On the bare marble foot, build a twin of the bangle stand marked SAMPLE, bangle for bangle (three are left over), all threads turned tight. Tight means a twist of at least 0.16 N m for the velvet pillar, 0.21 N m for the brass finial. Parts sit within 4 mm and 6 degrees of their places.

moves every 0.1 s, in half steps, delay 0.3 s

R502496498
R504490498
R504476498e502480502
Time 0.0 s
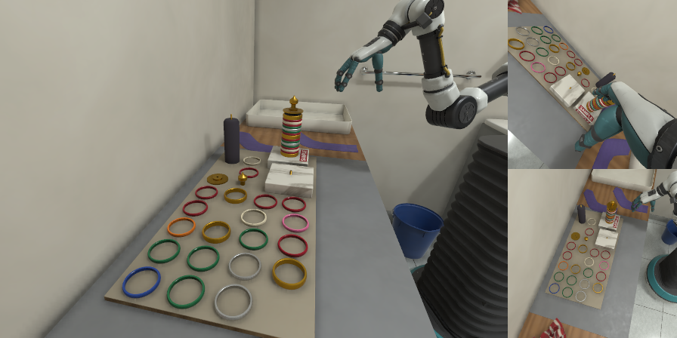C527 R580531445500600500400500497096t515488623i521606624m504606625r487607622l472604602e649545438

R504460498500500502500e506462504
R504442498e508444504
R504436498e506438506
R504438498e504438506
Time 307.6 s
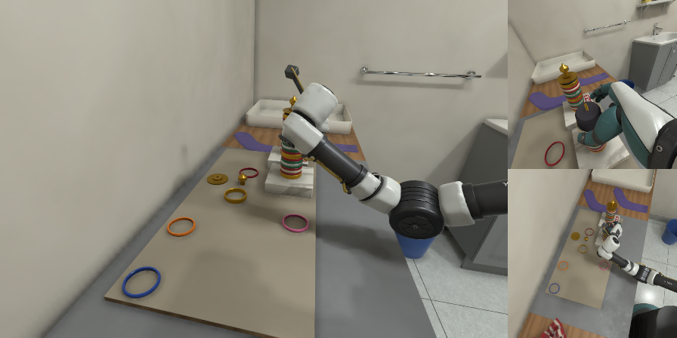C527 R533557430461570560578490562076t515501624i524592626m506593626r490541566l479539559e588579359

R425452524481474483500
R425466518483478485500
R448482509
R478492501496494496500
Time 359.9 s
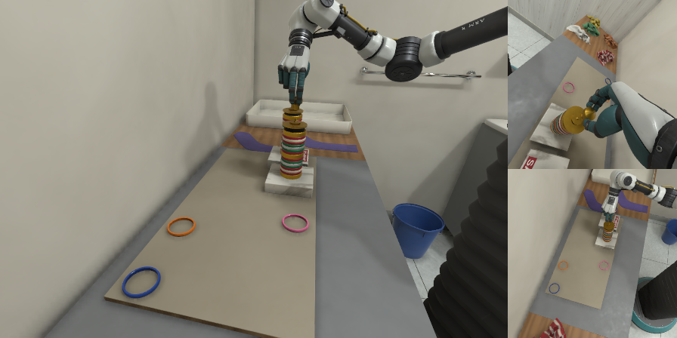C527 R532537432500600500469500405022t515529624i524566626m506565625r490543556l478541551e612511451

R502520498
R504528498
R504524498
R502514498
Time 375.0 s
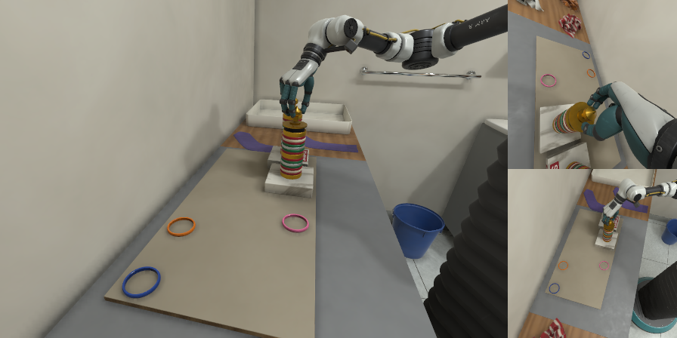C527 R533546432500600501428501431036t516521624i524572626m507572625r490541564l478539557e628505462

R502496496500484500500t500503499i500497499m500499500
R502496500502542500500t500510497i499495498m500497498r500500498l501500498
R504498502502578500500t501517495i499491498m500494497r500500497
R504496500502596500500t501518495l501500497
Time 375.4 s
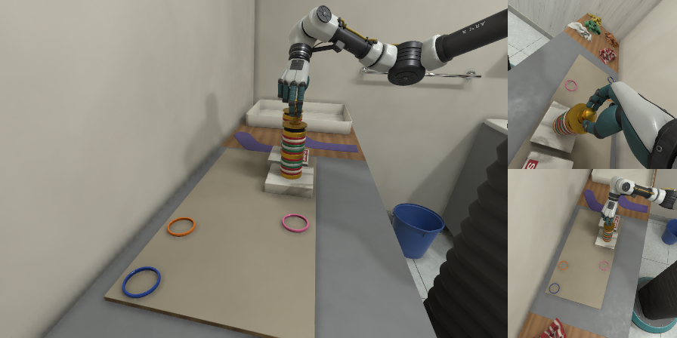C527 R533546432500600500470500405026t516526625i524566625m506567625r490541566l479539559e615514451

R502496498500594502500t502518495i498490498m500493498r500500497l500500497
R500496496500590502500t503516495i498489497m500492497r500500497
R498496496500586502500t503515495i498490497l500500498
R498496496500586502500t503513496m499493498r500500497l500501498
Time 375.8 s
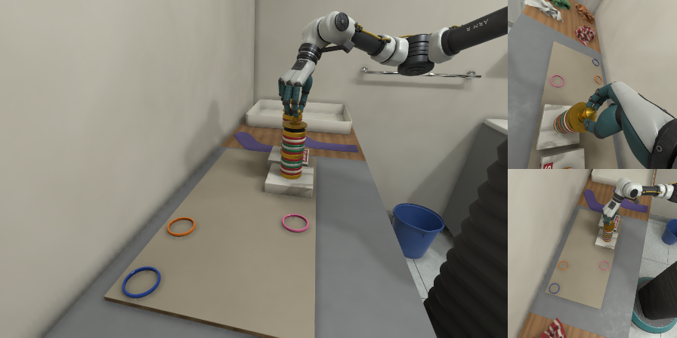C527 R533546432501600501430501428022t514529624i524566625m506567624r490540563l479539557e625509459

R498496496500588502500t503512497i498492498m499494499l501501498
R500496498500594502500m500495499r500501497l500501498
R498496500500600500500i499493498l500501498
R498498500502604500500t502512497m500496498r500501498
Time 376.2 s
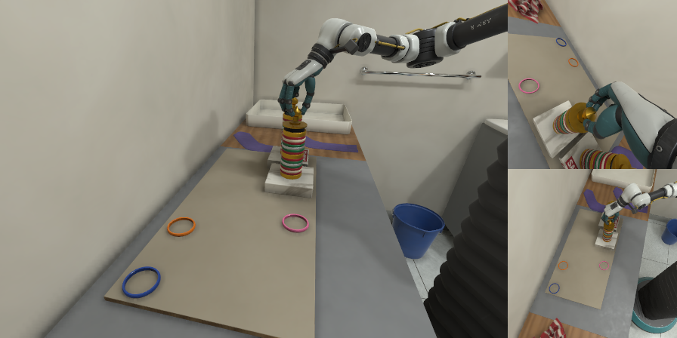C527 R533546432500600500401500483022t515528624i524565625m506566624r490540559l479540553e632508462

R498498498502608498500t500511497i499493498m500497499
R500498498502606498500t500509498i499495499m500498499
R500498496502572498500t500504499i500498500m500499500
R502498498502526498500t501499500i500501500m500501500r500500501
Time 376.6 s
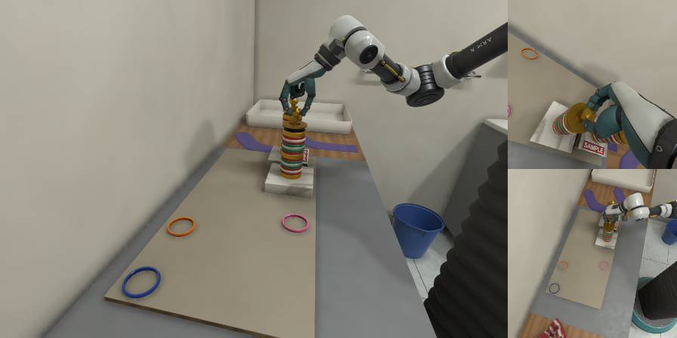C527 R533546432499600500408499538023t517527624i524565625m506565624r490541557l478541552e628529446

R502498502502466498500t502497500i500503500m500503500
R502496502502422500500t502495500i500506500m500505500
R504496500502398500500m500504500
R504496496500392500500
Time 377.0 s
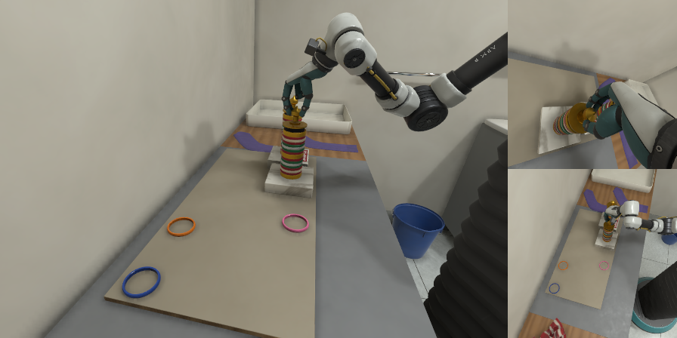C527 R532546432500600500426500567026t516525624i524566625m506567625r490541558l478541552e618540426

R504496494498396498500t499499500i500502500m500501500r500499502l500499501
R502494492498402498500r500500503
R500494492498408500500r500500504l500498505
R500496494498412500500t499500500m500501500r500500503l500500504
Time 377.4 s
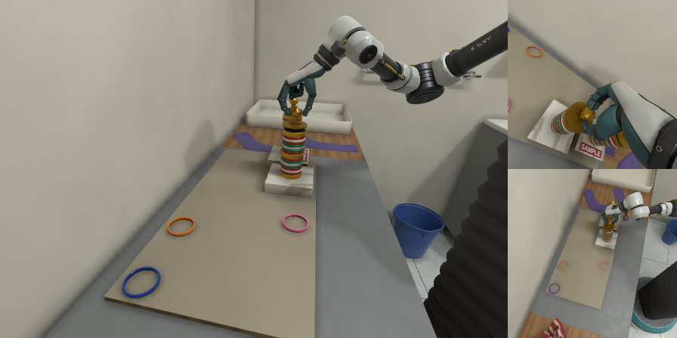C527 R533546432500600502401500516034t517522624i524571625m506571625r490541558l478541552e628527448

R500496498498414500500m500501501l500499503
R498496498498416500500r499500502l500500502
R500496498498416500500t499505500i500495500m500496500r499499504l501499503
R500496498498408498500m500495500l501500503
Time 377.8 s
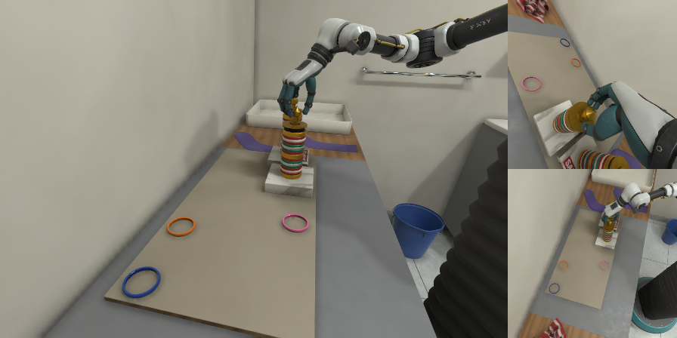C527 R533546432501600502409501458036t516521624i524572625m506572625r491541562l478540556e632504464

R502496498498400498500i500495500m500495500r500500502
R502496494498418500500t500504500i499499500m500498500
R502496494500458500500t500502499i499498499
R504496498502514500500t501510498i499495499m500495498r500500498l500500498
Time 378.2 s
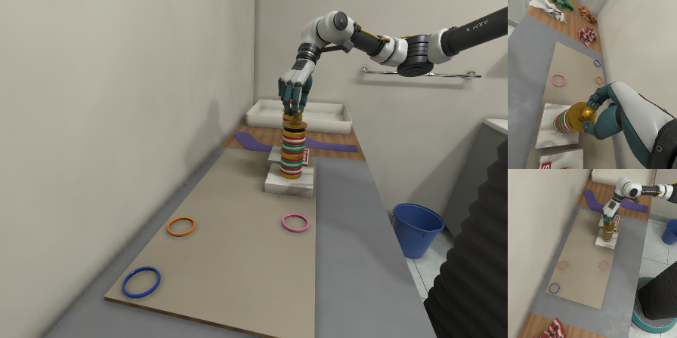C527 R533546432500600501452501412028t515526624i524568626m506569626r490540566l479539559e620512455

R504496500502562500500t501518495i499491498m500492497r500500497
R504496500500590500500t502522493i499490497m500491496l501500497
R502496498500596502500t503519494r500500497
R500496498500592502500t503518495i498489497m499490497r500500497l501501498
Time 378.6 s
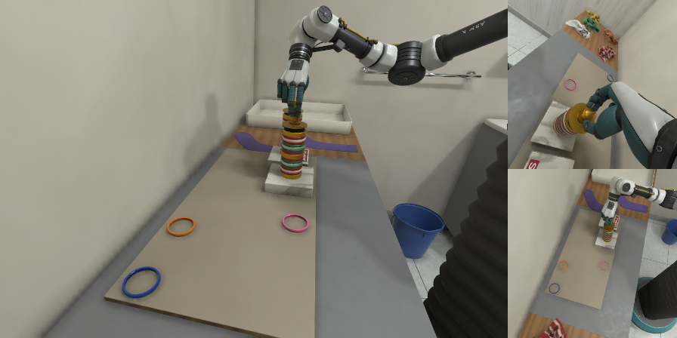C527 R533546432501600501455501411023t515528624i524566625m506566625r490540564l479539558e619513454

R500496496500588502500t503516496l500500498
R500496496500586502500t503515496i498490498r500500497l500500498
R500496496500588502500t502514496i499491498m500492497l500500498
R500498496500590502500t502511497i499493498m500494498r500501497l500501498
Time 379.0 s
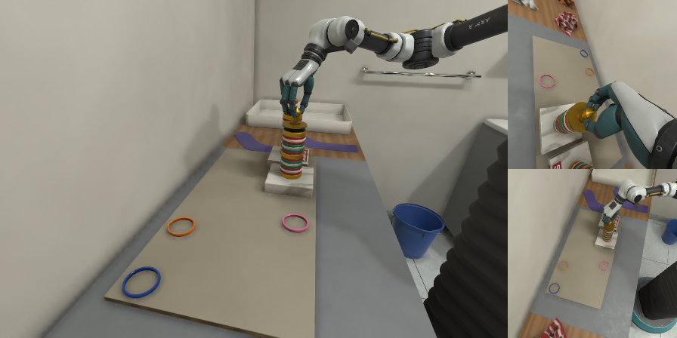C527 R533546432501600500417501445022t515529624i524566625m506566625r490540561l479540556e629505462

R498498498500596502500t502509498i499494499m500495499l500501498
R498498498502600500500t501508498i499495499m500496499r500501498l500501498
R498498500502606500500t501507499r500501498
R500498498500610498500i499496499m500498499l500501499
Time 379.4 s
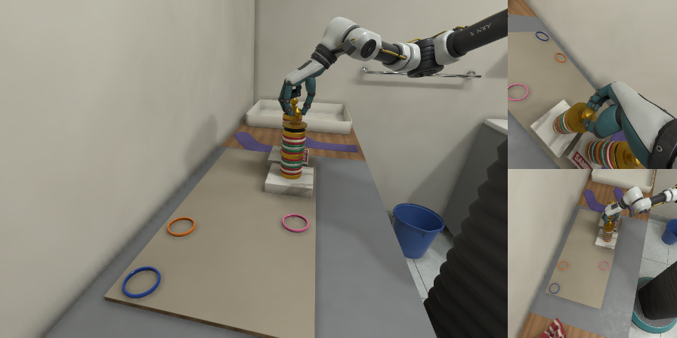C527 R533546432500600500400500498023t515528624i524565625m506566625r490541558l479540553e632511461

R500498496500592498500t500504499i500498499m500499499
R502498496t500501500i500501500m500501500r500500501l500500501
R502498498502496498500t501498500i500502500m500502500r500499501
R502498502502442500500t501496500i500504500m500504500
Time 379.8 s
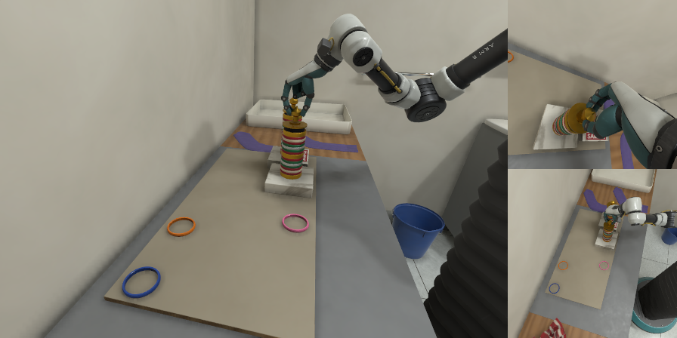C527 R533545432499600499421500561024t515526625i524565626m506565625r490542556l478541551e622537433

R502498502502408500500t501494500i500507500m500506500r500500502l500499501
R504496498502394500500r500498503l500500503
R504496494500394498500t500497500r500499506l501498505
R504494490498398498500t499500500i500501500l500500503
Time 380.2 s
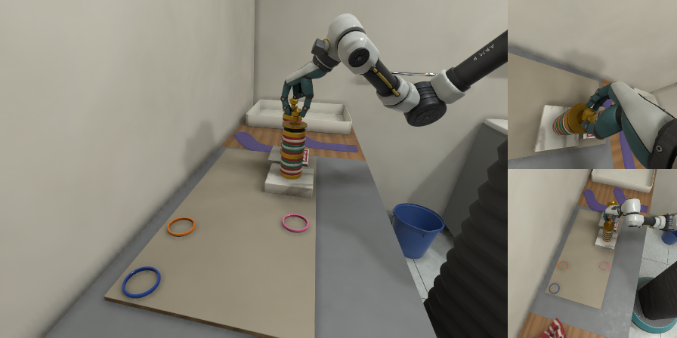C527 R532546432500600500417500555030t516523625i524568625m506568625r490541558l478541552e620539429

R502494492498406500500t499501500
R500494494496410500500r500500502l500500502
R498496496498414500500r500500502
R498496498498416500500l501499503
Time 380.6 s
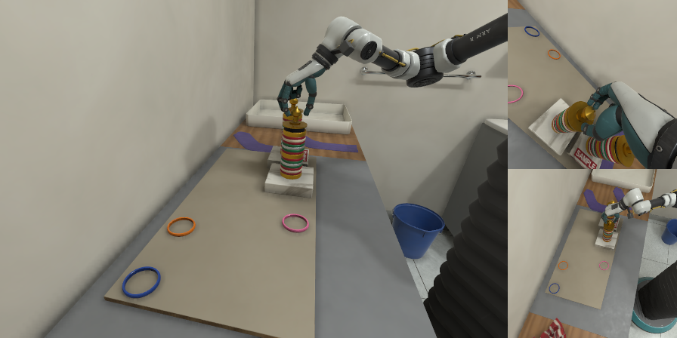C527 R533546432501600502400501492038t515520625i524573626m506572625r490540563l478540556e631517457

R500496498498416500500r500501501
R500496498498412500500t500506500i500495500m501495500
R502496496498404500500
R502496494498406500500t500506500i500494500m500495500
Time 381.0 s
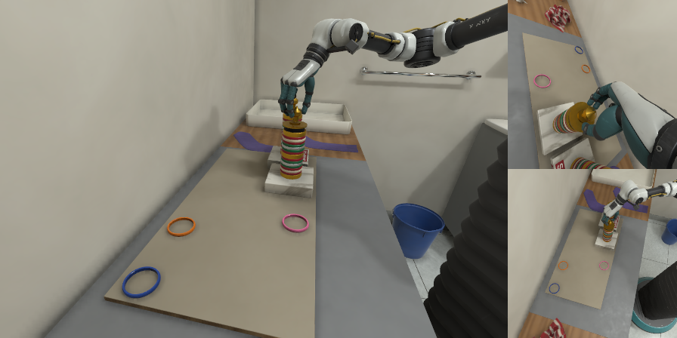C527 R533546432500600501419501441037t515521625i524573626m506572625r490540565l479539559e630504463

R502496494500438500500t500501500i500499500m500499500
R502496496500476500500t500506498i500497499m500497499r500500499l500500499
Rt501513496i499495498m500495498r500500497l500500497
Rt501517495i499494498m500494497l501500497
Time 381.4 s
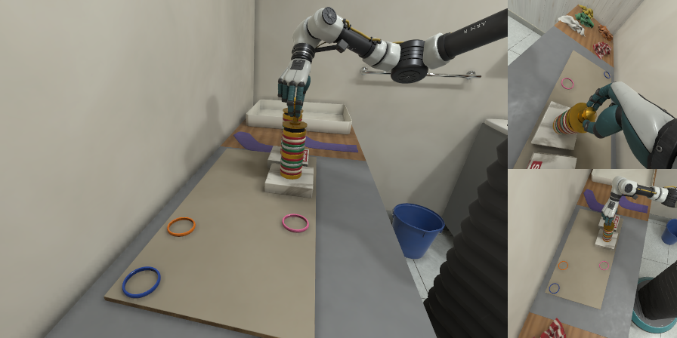C527 R533546432500600500465500406026t515526625i524567626m506568625r490540566l479539560e618513453

Rt501516495i499494498m499493497r500500497
R502496496t501517495i499494498r500500497l501501498
Rt501518495i499492498m500491497l500500498
Rt501519494m500491497r500500497l500500498
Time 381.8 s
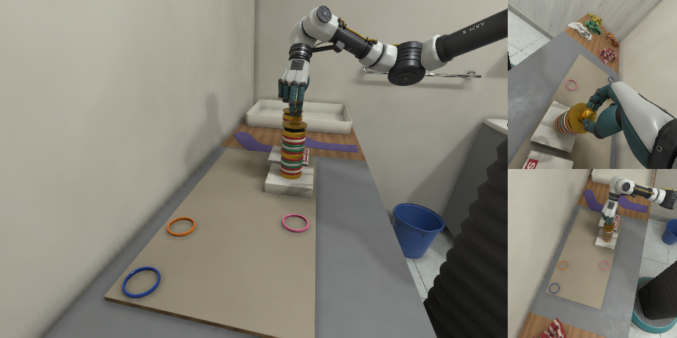C527 R533546432500600500469500405023t516528624i523565625m506567625r490540563l479539557e615514451

R502496498502510500500r500500497l500500498
R502496498502542500500
R500496500502576500500t501517495i499494499m500493498r499501498l500501498
R502496500500592500500
R500496498500592502500t501515496r499501498l500501498
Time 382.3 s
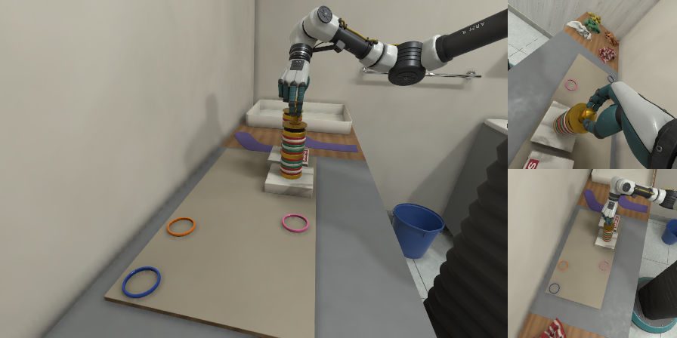C527 R533546432500600500465500406022t515528624i523565624m506566624r491540559l479540554e615514451

R500498498500588502500t501514496i499494498r500501499
R498498498500586502500t501512497m500493498r500501499l500501499
R498498498500588502500t501511497i499495499m500494498r500502499
R498498498500590500500
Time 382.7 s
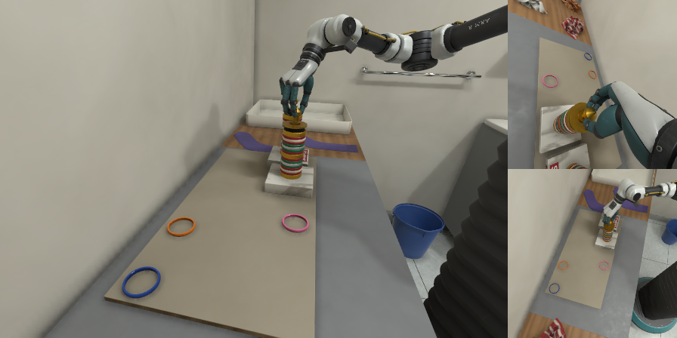C527 R533546432500600501421501439023t515529624i524565625m506567625r490541557l478541552e628506461

R500498498500594500500t501511497i499496499
R498498500500598500500m499495498
R498498500502604500500t501510498
R498498500502608500500
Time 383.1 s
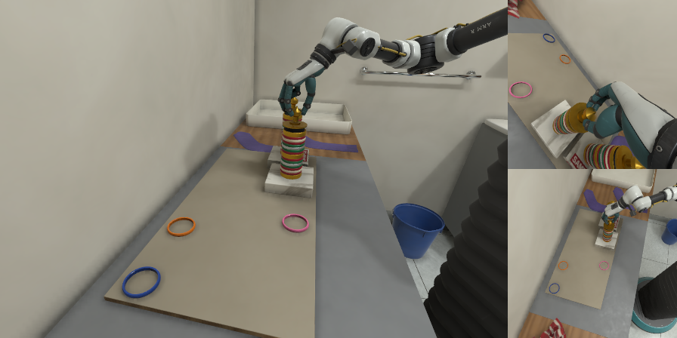C527 R533546432500600500400500491023t515528624i524565625m507567625r490543556l478542551e632509462

R500498498502606498500t500509498i500497499m500497499
R502498498502572498500t500504499i500499500m500499500
R502498498502526498500t500499500i500501500m500501500
R502498502502466498500t501497500i500503500m500503500
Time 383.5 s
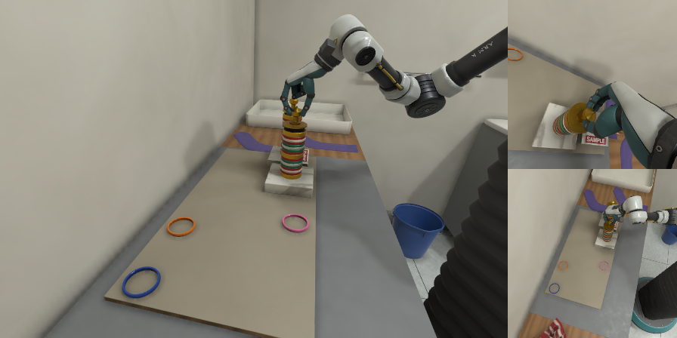C527 R533546432499600499421500561023t516527624i524565625m506565624r490543556l478542551e620539430

R502498502502422500500t501495500i500505500m500505500
R504496500502398500500
R504496496500394500500m500502500
R504494494498396498500i500501500m500501500r500499502l500499501
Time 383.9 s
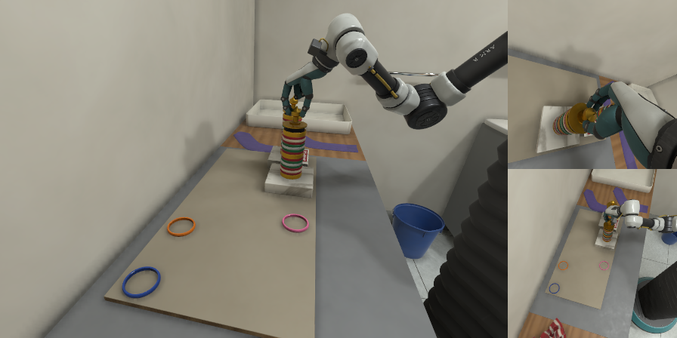C527 R532546432500600501417500555030t516523624i524568625m506569625r490543556l478542551e622537432

R502494492498402498500i500501500r500497503l500500503
R500494492498406500500i500501500r500498506l500499504
R498496494496412500500i500501500m500501500r500499504l501497504
R498496498498414500500l501498505
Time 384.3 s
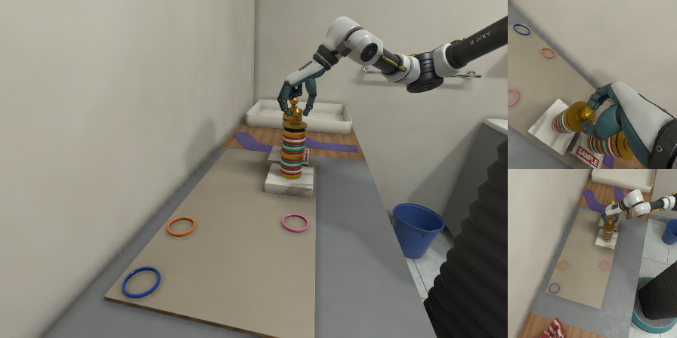C527 R533546432501600501400501500034t516522624i524571625m506571625r490542557l478541552e630521454

R500496498498416500500i500501500r500500502
R500496498498414500500t499505500i500496500m501496500r500500505l500500503
R502496498498408500500
R502496496498398500500
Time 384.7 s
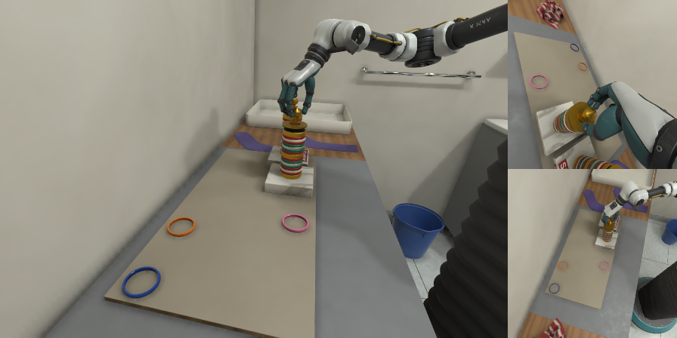C527 R533546432501600501419501441035t516522624i524572625m506572625r490541562l479539558e629505462

R502496494498420500500t500504500i500496500
R502496494500458500500t501503499i500499500r500500499
R502496498502514500500t501513497i499495499m499494499r500500497l501500498
R502496500502562500500t502523492i498491497m499490496
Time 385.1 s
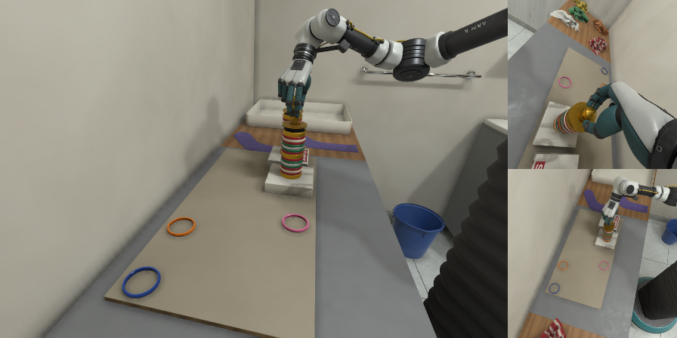C527 R533546432500600500460500408027t515526624i524568625m507569625r490540566l478539559e620512455

R502496500502590500500t502525492i498490497m499490496r500500497l501501497
R502496498500596502500i499489497m500490496r500500497
R500496496500592502500t502520494i499489497m500490497r500500497l501501498
R500496496500586502500t502519494i499490497m500491497r500500497l500500498
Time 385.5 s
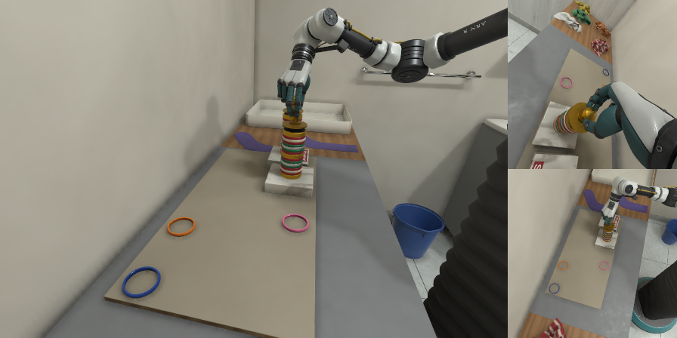C527 R533546432501600501449501414022t515529624i523566625m506566624r490540564l479539558e619513454

R498496496500586502500t502517495i498491498m500492497r500500497l500500498
R500496496500588502500t502515496i499493498m500493498l500500498
R498496496500592502500t502512497i499494499m500494498r500501497l500501498
R498498498500596500500t502512497i499495499l500501498
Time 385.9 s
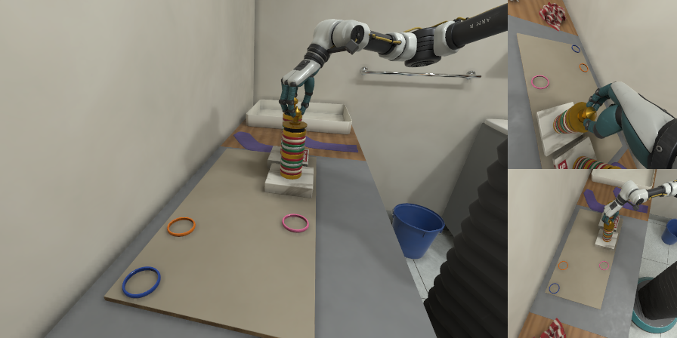C527 R533546432501600500410501457022t515529624i524566625m506566625r490540560l479540555e631504463

R498498498500600500500t502510497m499495498l500501498
R498498500502606500500i499496499m499496499r500501499
R498498500502610500500t501510498m500497499l500501499
R500498496502594498500t500506499i499498500m500499500
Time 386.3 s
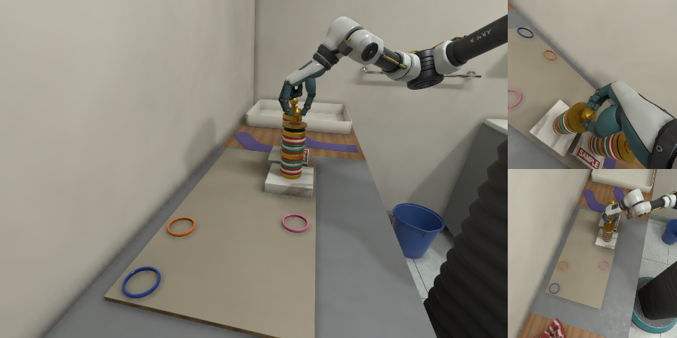C527 R533546432500600500401500514023t515528624i524566625m507566625r490541557l478541552e631518456

Rt500502500i500501500m500501500r500499500l500500501
R500498498502508498500t501499500i500502500m500503500l500499501
R502498500500480498500t501497500i500504500m500504500
R504498500500468498500t501495500i500506500m500506500r500500502l500500501
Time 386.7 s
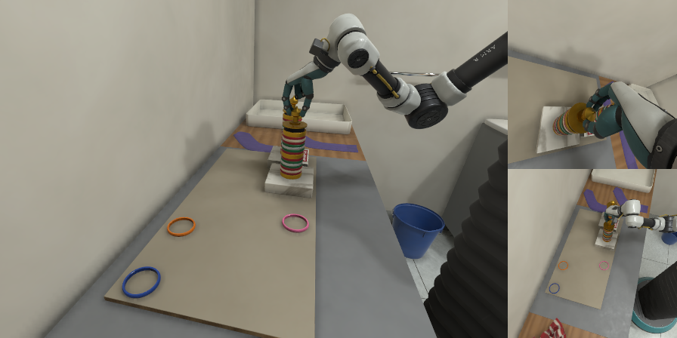C527 R533546432499600500429499570024t514527624i524566625m506566625r490542557l478542551e619540427

R504498498500464498500t500496499m500504500r500499504l501498503
R502496496500462500500t500497500
R500496494500462500500t500499500m500501501r500500506l501498503
R502496496500462500500l501499503
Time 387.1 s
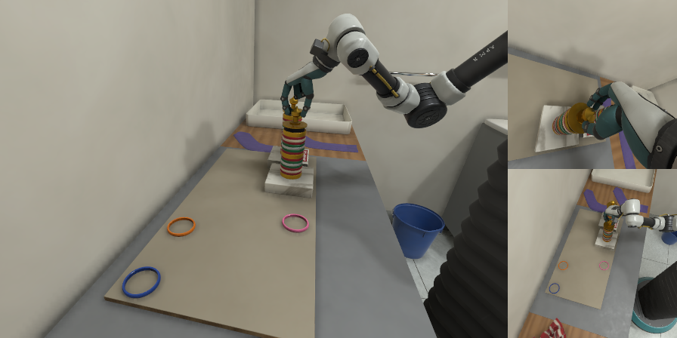C527 R533546432500600500420500559035t515522624i524571625m506572625r490541559l478541553e620539430

R502496498500452500500l500500502
R502496500500430500500r499500502l500500502
R502496498498412500500l500500502
R502496496498406500500
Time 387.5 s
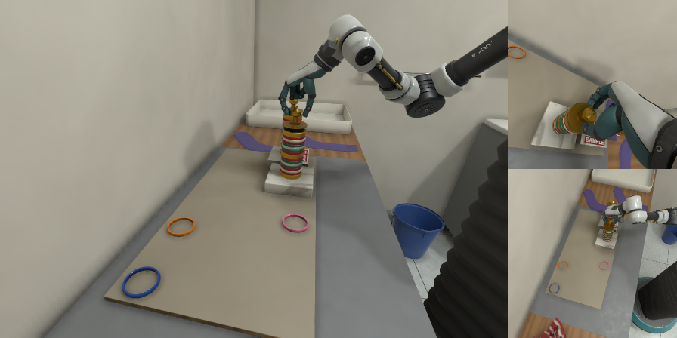C527 R533546432500600501407500536037t515521624i524572625m506573626r491540564l479539557e626532442

R502494496498408500500r500500501
R500494496498412500500l500501501
R498494498498416500500
R498496498498416500500
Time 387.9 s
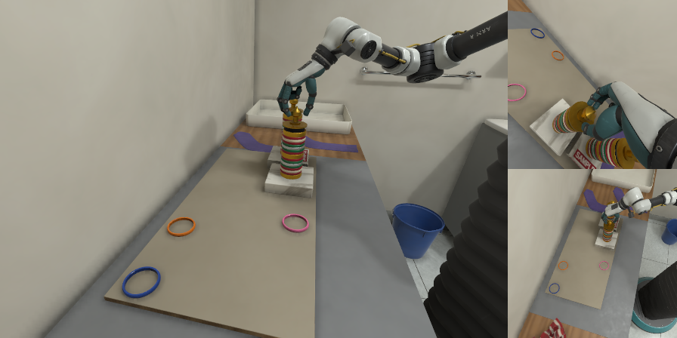C527 R533546432501600501401501487037t515521624i524572625m506573626r490540566l479538559e632514459

R498498498498416500500t500504500i500497500m500496500
R500498498498410500500t500505500i500495500m500494500
R502498498500402500500t500505500
R502496494500412500500t500504500i500495500m500495500
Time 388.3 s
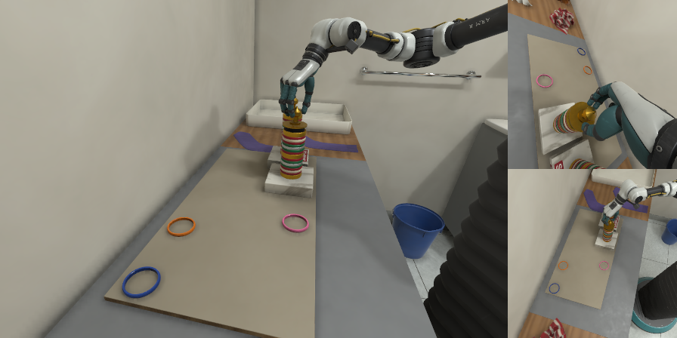C527 R533546432501600501426501432035t515521624i524572625m506572626r490540566l478539560e627506461

R502496494500450500500i500499500m500498499
R502496496500502500500t500508498i499497499m500495498r500500498l501500498
R504496502502554500500t501515495i499495498m500494497r500500497
R504496502502586500500t500515496l501500497
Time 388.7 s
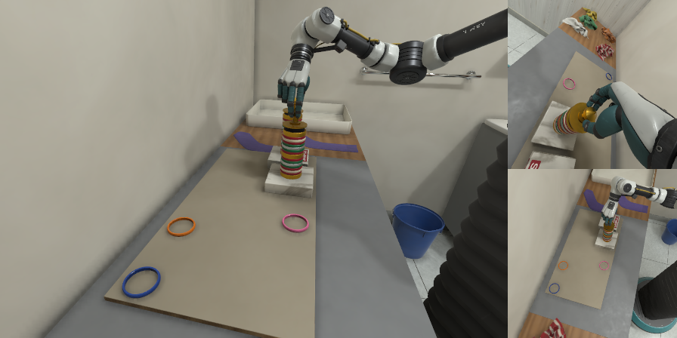C527 R533546432500600500468500405026t516526625i524567625m506567626r490540566l478539560e617514452

R502496498500596502500t501515496i499493499m500492498r500500497
R502496496500592502500t502516496i499491498m500489497r500500497l501500498
R500496496500588502500l500500498
R500496496500586502500t502514496i499492498m500490496r500500497l500500498
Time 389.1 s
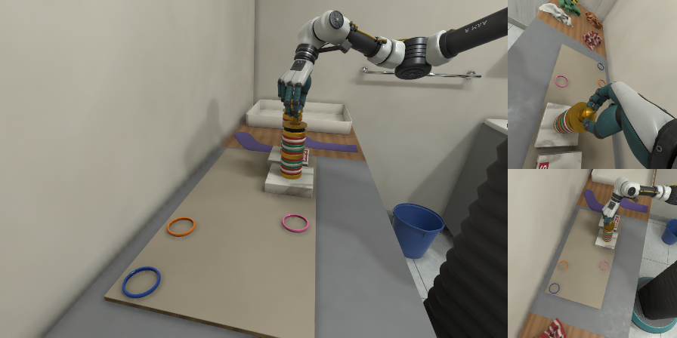C527 R533546432501600501438501422023t515529624i524566625m506567625r490540564l479539557e622511457

R500496496500588502500t502512497i499494498m500492497l500500498
R500496496500590502500t502510498i499495499m499494498r500501497l500501498
R500496498500594500500t501509498i499496499r500501497l500501498
R498498498500600500500t501508498l500501498
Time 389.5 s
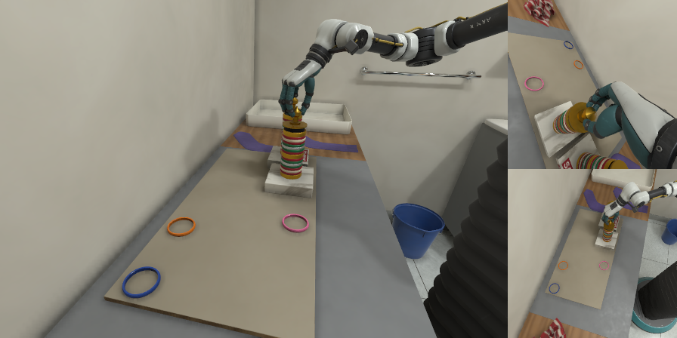C527 R533546432500600500406501467022t515528624i524565625m507566625r490540560l479540555e632503464

R498498498502606500500m500495498r500501498
R500498498502610500500t500507498i499497499l500501499
R502498498502598498500t500505499i500498500m500498499
R502498496502558498500t500502500i500499500m500499500r500500501l500500501
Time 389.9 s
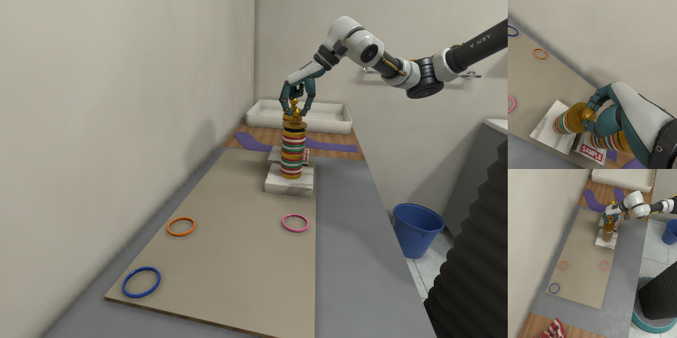C527 R533546432500600499404500527023t516527624i524565625m506565625r490541557l478541552e629524451

R502498498502508498500t501499500i500502500m500502500r500499501l500499501
R502498500502452498500t501497500i500504500m500503500
R502496502502414500500t501495500i500507500m500507500r500500501
R502496500502396500500t500495500i500505500r500500504l500500502
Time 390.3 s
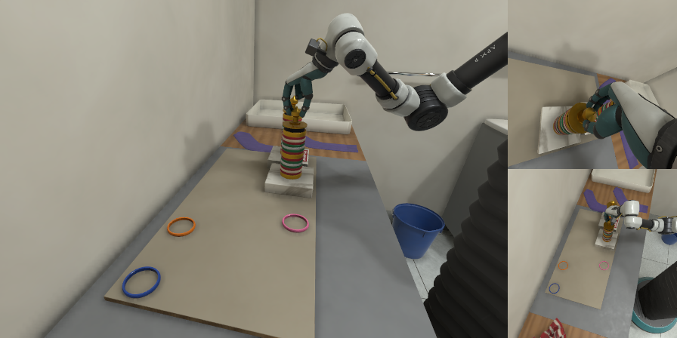C527 R532546432500600500429500570025t515526625i524566625m506566625r490541557l478541552e618540424

R504496496500392500500t499497500r500499504l501498503
R504496492498398498500t499499500r500498504l501499505
R504494492498404500500t499501500r500499503
R500494492496410500500l500500503
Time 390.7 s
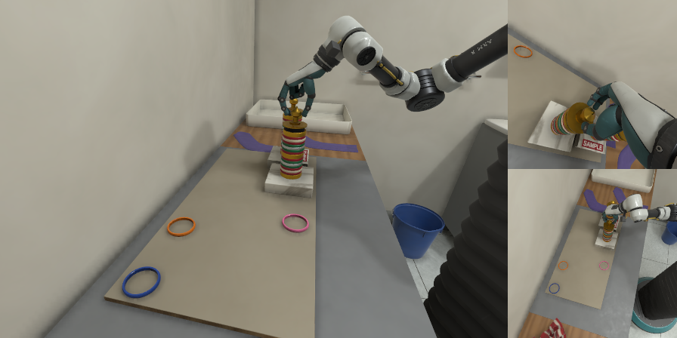C527 R533546433500600502402500519037t516521625i524572625m506572625r490540561l478540554e629526450

R498494496498414500500m501500500r500500502
R498496498498416500500r500500502l500500502
R498496500498416500500
R500496498498414500500t500506500i500496500m500495500r500501502
